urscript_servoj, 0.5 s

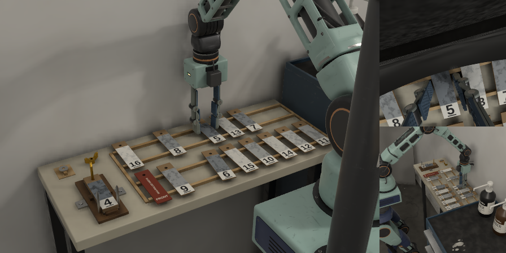R joints 3 47 0 89 -1 44 -2, 584 -25 30, 0 -1 -100, 0 -100 1, 43. Torso joints 396. Base. Camera -452 579 738, 76 -41 -51, -48 -88 -1
servoj([0.0466, 0.8274, 0.0063, 1.5507, -0.0157, 0.7655, -0.0294])
rq_move(176)
set_torso([0.396])
set_base([0.000, 0.000, 0.0000])

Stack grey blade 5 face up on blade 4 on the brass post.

servoj([0.0442, 0.8158, 0.0063, 1.5557, -0.0156, 0.7720, -0.0271])
rq_move(207)
